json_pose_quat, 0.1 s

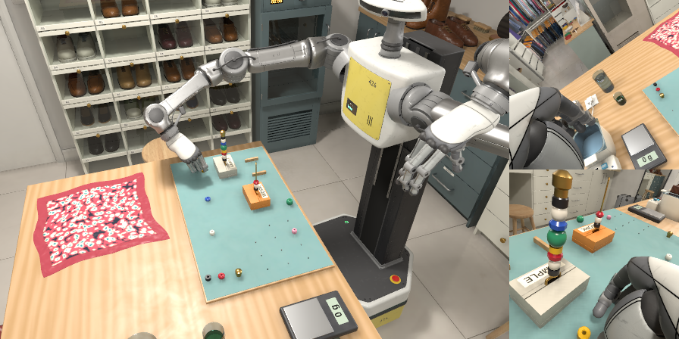R 674 -128 34, -34 -9 -94, -25 97 0, 15, tips 16 28 122, 18 73 123, 6 47 80, -11 44 71. L 398 546 416, 0 0 -100, -100 0 0, 104, tips 9 10 133, 25 -112 135, 6 -113 135, -11 -113 131. Base. Camera 933 949 888, -31 -72 -62, -92 40 -1
{"right": {"position": [0.674, -0.128, 0.034], "rotation": [0.175, 0.123, -0.977, 0.022], "gripper": 0.015, "thumb": [0.016, 0.028, 0.122], "index": [0.018, 0.073, 0.123], "middle": [0.006, 0.047, 0.080], "ring": [-0.011, 0.044, 0.071]}, "left": {"position": [0.398, 0.546, 0.416], "rotation": [0.002, 0.707, -0.707, 0.000], "gripper": 0.104, "thumb": [0.009, 0.010, 0.133], "index": [0.025, -0.112, 0.135], "middle": [0.006, -0.113, 0.135], "ring": [-0.011, -0.113, 0.131]}, "base": [0.000, 0.000, 0.000]}

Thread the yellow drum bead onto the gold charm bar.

{"right": {"position": [0.666, -0.129, 0.025], "rotation": [0.174, 0.122, -0.977, 0.021]}, "left": {"position": [0.398, 0.545, 0.416]}}
